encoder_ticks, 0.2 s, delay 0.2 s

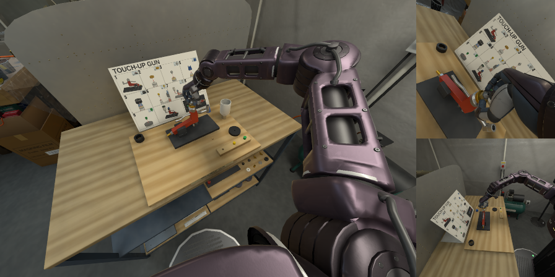R joints 110 37 -116 87 95 -43 20, 599 -110 1027, -1 -1 -100, 86 51 -1, 12, tips 15 22 90, 15 57 92, 5 37 62, -8 34 54, -18 34 49. Torso joints 663. Base. Camera 124 -26 1380, 61 -20 -77, -31 -95 0
3301,2471,730,3039,3126,1557,2274,12,15,22,90,15,57,92,5,37,62,-8,34,54,-18,34,49,663,0,0,2048

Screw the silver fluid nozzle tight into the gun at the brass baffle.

3158,2471,942,2877,3349,1404,1694,7,14,22,90,15,49,92,5,37,62,-8,34,56,-18,33,50,664,0,0,2048
